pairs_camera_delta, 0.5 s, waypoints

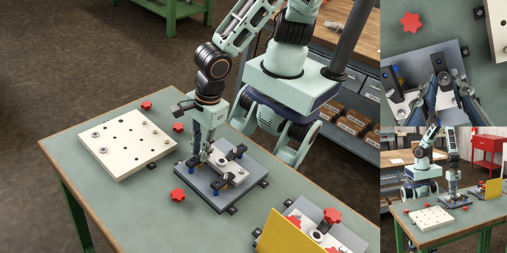R 29 69 841, -7 76 65, -67 -52 53, 24. Base. Camera 1543, 7 -76 -65

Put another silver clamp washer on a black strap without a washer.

position x=+0 y=+1 z=+1 grip=+17 | base forward=+0 left=+0 turn_left=+0.0
